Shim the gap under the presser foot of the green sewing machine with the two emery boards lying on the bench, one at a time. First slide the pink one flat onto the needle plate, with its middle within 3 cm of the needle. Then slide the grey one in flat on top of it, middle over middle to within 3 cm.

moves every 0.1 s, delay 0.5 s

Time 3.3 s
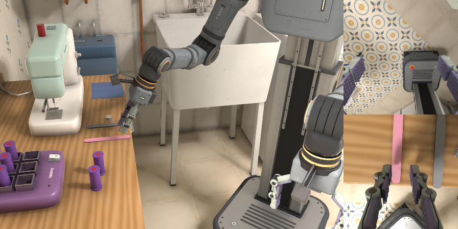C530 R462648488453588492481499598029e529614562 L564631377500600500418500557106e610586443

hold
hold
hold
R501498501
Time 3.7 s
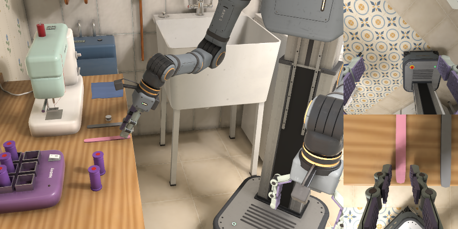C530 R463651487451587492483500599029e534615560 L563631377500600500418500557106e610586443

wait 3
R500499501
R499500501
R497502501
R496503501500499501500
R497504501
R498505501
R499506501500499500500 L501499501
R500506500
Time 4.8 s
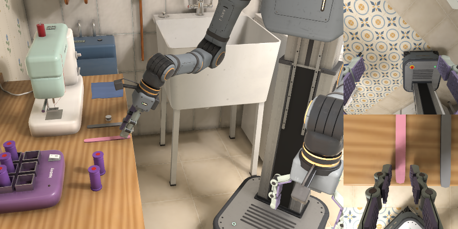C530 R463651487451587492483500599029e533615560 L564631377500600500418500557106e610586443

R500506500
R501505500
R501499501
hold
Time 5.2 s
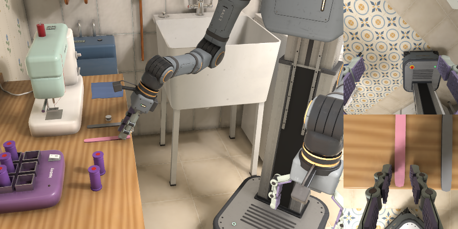C530 R461652487450586491482500598029e533615560 L563631377500600500418500557106e610586443

hold
hold
hold
hold
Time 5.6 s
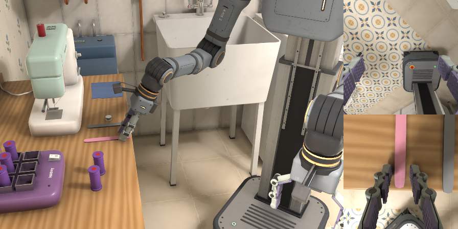C530 R461653487450586491482500598029e533615560 L564631377500600500418500557106e610586443

R501499500500500500471
hold
hold
hold
hold
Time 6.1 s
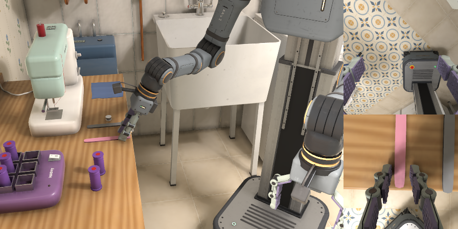C530 R461653487451586491482500598029e533615560 L563631377500600500418500557106e610586443

hold
hold
hold
R500490502
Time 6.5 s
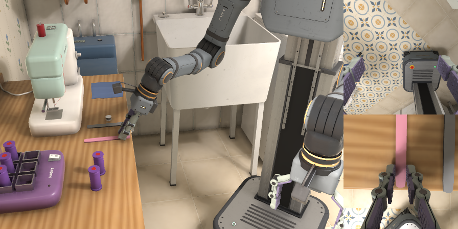C530 R461653487451587491482500598017e533615560 L563631377500600500418500557106e610586443

R498480504
R495465509
R490457514500501500500
R483460523
R476469532
R471483540501502500500
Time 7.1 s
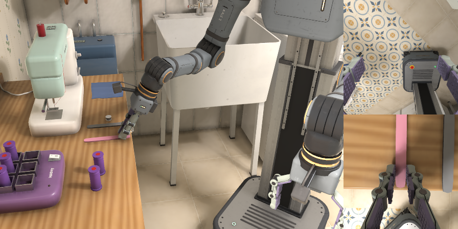C530 R461652487451587491482500598016e533615560 L563631377500600500418500557106e610586443

R468494543
R472500538
R479502529
R488501518
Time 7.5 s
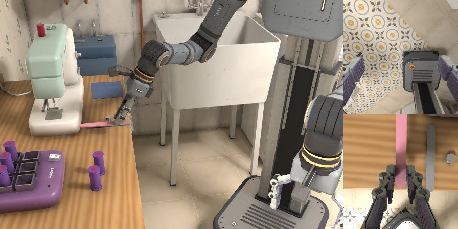C530 R457641492450586491482500598016e525612565 L564631377500600500418500557106e610586443

hold
hold
hold
hold
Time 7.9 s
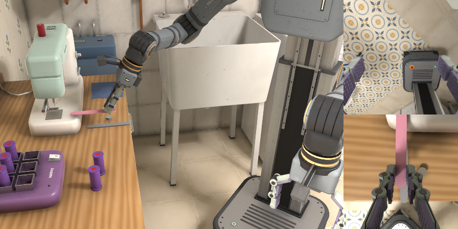C530 R448639504450587492484500599016e512600580 L563631377500600500418500557106e610586443

hold
hold
R491500500
R481501499499500500500
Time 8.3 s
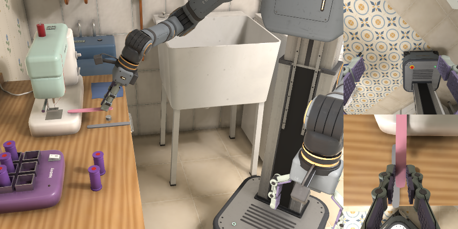C530 R445639507451587492484500599016e509594585 L563631377500600500418500557106e610586443

R469501497
R463499495
R460499494
R460498494
R464498495
R470498495
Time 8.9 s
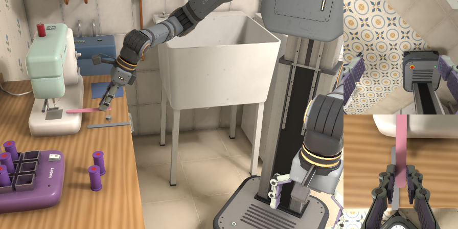C530 R443640507451587492484500599016e508594584 L563631377500600500418500557106e610586443

R477499496
R482500497
R489501498
R494500499
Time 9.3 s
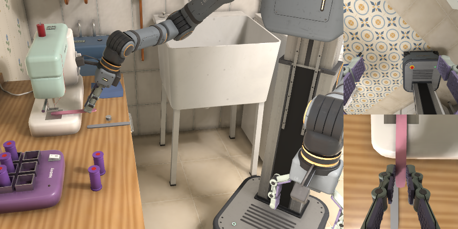C530 R431640505451587492484500599016e506596576 L563631377500600500418500557106e610586443

hold
hold
hold
hold
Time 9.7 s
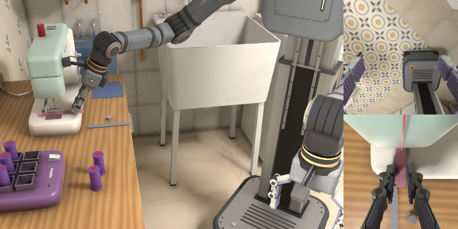C530 R422640504451587492484500599016e504596569 L563631377500600500418500557106e610586443

hold
hold
hold
hold
R502498501500500500512
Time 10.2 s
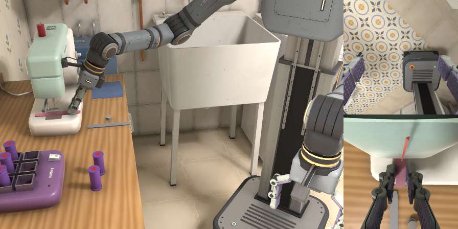C530 R420641503451587492484500599016e504596568 L563631377500600500418500557106e610586443

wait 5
R507495501
R516490503
R531486504
R548485505
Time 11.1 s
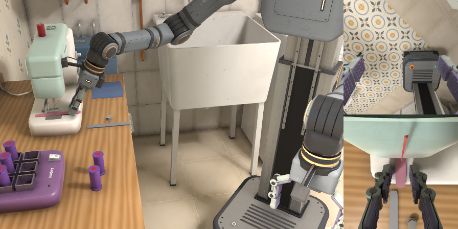C530 R420641504451587492484500599029e504596568 L563631377500600500418500557106e610586443

R561490506
R569499505
R570511505
R567524504501501499500
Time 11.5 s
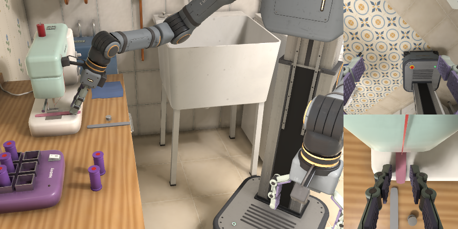C530 R422639504451587492484500599029e504596569 L563631377500600500418500557106e610586443

R557530504
R543530503
R528523502
hold
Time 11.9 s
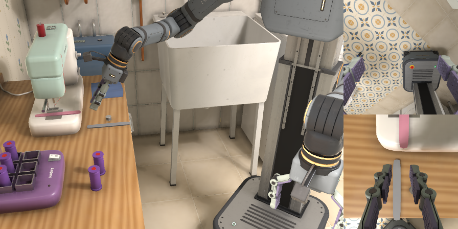C530 R440637505450586492484500599029e506594581 L563631377500600500418500557106e610586443

hold
hold
hold
hold
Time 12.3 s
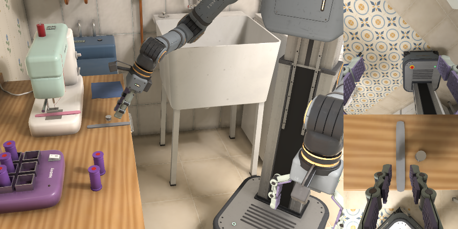C530 R457646506450586493485500599029e517601585 L563631377500600500418500557106e609586443

R501505502499498500500
R501510503499497500500
R501513503500497500500
R501512502
R501509501
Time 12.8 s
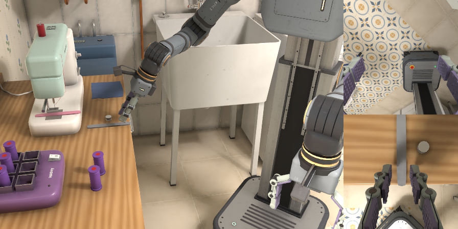C530 R459648506451587493485500599029e521603585 L563631377500600500418500557106e609586443

hold
hold
hold
R501499501500500500471
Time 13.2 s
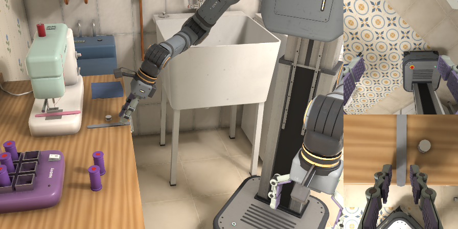C530 R459651507451587491482500598029e521603586 L563631377500600500418500557106e610586443

hold
hold
hold
hold
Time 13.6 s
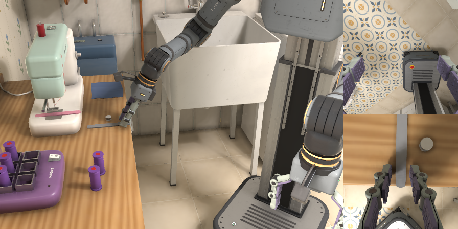C530 R459653507451587491482500598029e523604586 L563631377500600500418500557106e610586443

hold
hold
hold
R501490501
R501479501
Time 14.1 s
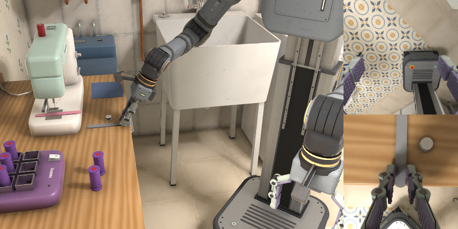C530 R459653507451587491482500598017e523604586 L563631377500600500418500557106e610586443

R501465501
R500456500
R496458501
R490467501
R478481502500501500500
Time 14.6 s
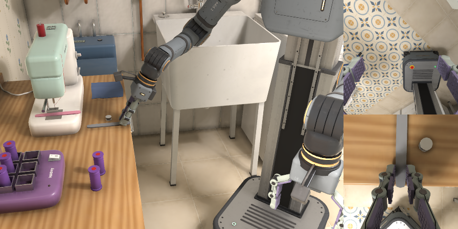C530 R459652507451587491482500598016e522604586 L563631377500600500418500557106e610586443

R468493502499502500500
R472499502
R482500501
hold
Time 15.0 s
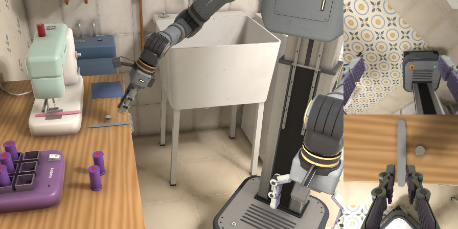C530 R459640507451587491482500598014e515597589 L563631377500600500418500557106e610586443

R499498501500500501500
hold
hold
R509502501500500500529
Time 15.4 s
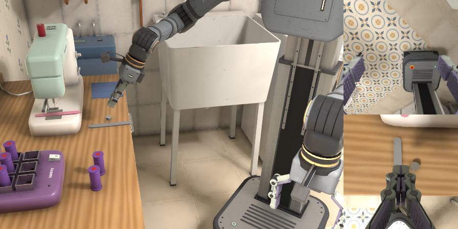C530 R450638507451587491483501599000e509592588 L563631377500600500418500557106e610586443

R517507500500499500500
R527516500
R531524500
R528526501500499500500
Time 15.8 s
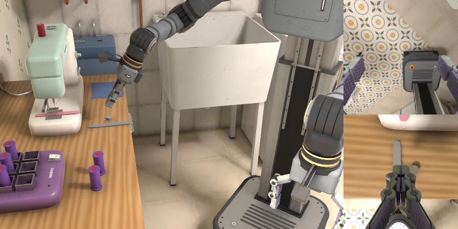C530 R449638508451587491483500599000e508592588 L563631377500600500418500557106e610586443

R522523501
R513514501
hold
R503502500
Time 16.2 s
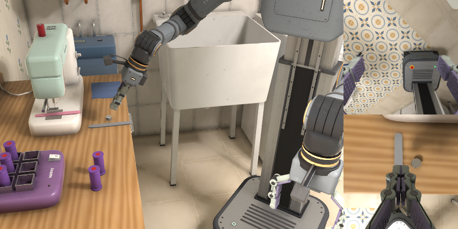C530 R453640507451587491483500598000e511594588 L563631377500600500418500557106e610586443

hold
hold
hold
hold
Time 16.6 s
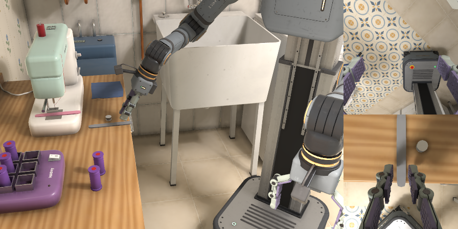C530 R460648507451587491482500598029e519601588 L563631377500600500418500557106e610586443

hold
R501504502500499500500
R501509503501498501500
R501512503
R501512502500498500500
R501508501
R501505501
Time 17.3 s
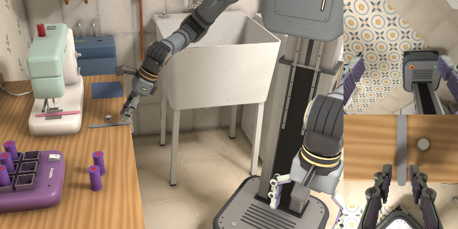C530 R461649507451587491482500598029e520601588 L563631377500600500418500557106e610586443

hold
hold
hold
R501499501500500500471
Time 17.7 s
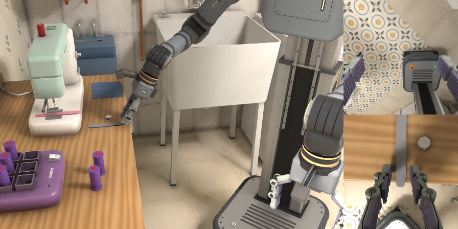C530 R461652508451587490480500598029e522602588 L563631377500600500418500557106e610586443

hold
hold
hold
hold
hold
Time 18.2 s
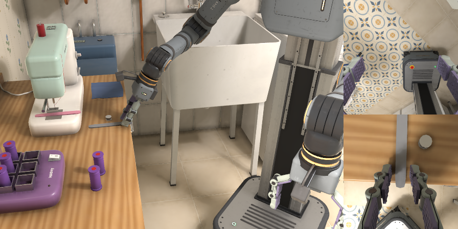C530 R461653508451587490479500598029e522603588 L563631377500600500418500557106e610586443

hold
hold
R501490501
R501480501
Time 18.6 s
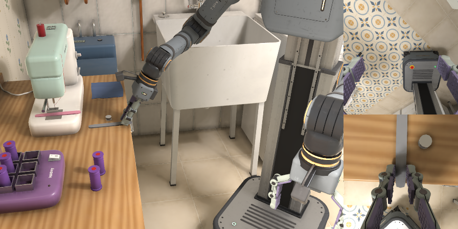C530 R461654508451587490479500598017e522603588 L563631377500600500418500557106e610586443

R501466500
R500458500
R494460500500501500500
R486468501500502500500
R474481500500504500500
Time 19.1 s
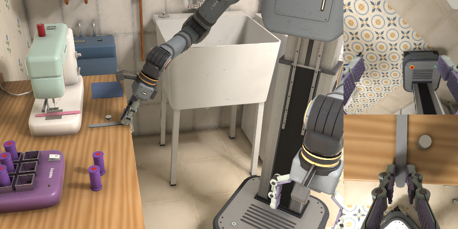C530 R461652508451587490479500598016e522602588 L563631377500600500418500557106e610586443

R464491500500504501500
R464498500
R471500500
R482500500
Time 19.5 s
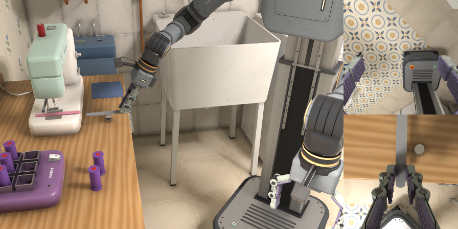C530 R460641508451587490480500598016e514595591 L563631377500600500418500557106e610586443

hold
hold
hold
hold
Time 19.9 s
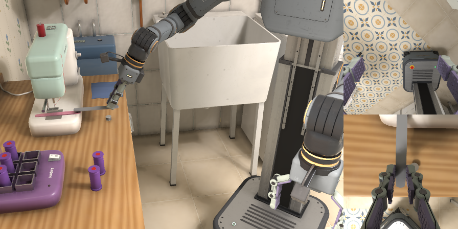C530 R449638508451587492483500599016e508592588 L563631377500600500418500557106e610586443

R491500499
R481501497
R470501495
R464500494500501500500
R460499494
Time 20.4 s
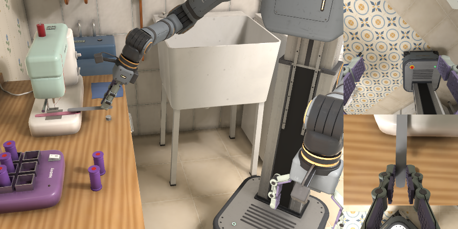C530 R446638508450586492483500599016e508593586 L563631377500600500418500557106e610586443

R460498494
R464498494
R470498495
R476499496
